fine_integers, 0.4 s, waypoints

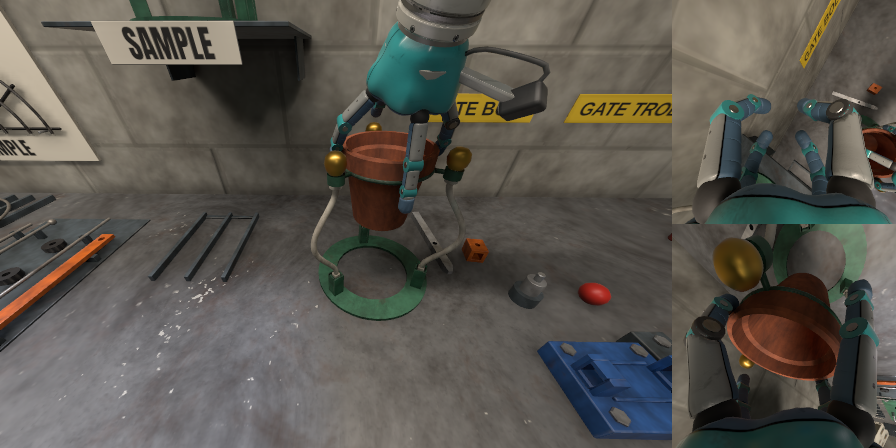R 448 -48 234, 43 8 -90, -18 98 0, 118, tips 0 -66 123, 83 0 119, 0 66 123, -76 0 122. L 620 -36 477, 57 -31 -76, -37 -92 10, 44, tips 0 28 123, 28 0 123, 0 -29 123, -28 0 123. Base. Head 3 37. Camera 163 4 331, 80 4 -60, 5 -100 0
44773,-4790,23374,-2450,26738,593,11846,0,-6631,12308,8274,0,11888,0,6555,12344,-7555,0,12183,62015,-3562,47714,27169,-4715,9577,4359,0,2847,12293,2782,0,12262,0,-2852,12296,-2839,0,12311,0,0,0,500,6482

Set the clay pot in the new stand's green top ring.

44429,-4866,25664,-2448,26740,598,12610,0,-7231,12311,9214,0,11228,0,7196,12369,-8854,0,11474,62020,-3566,47715,27169,-4715,9578,4374,0,2816,12303,2814,0,12271,0,-2864,12291,-2809,0,12321,-6,1,0,504,6481
